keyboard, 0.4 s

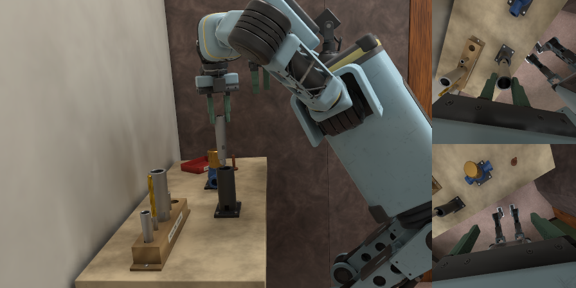R 148 117 1338, 0 100 0, 41 0 91, 110. L -3 168 1070, 0 100 0, 98 0 18, 32. Base. Camera 445, -2 22 98, 100 8 0

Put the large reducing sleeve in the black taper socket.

L> d5 f11 s2 x31
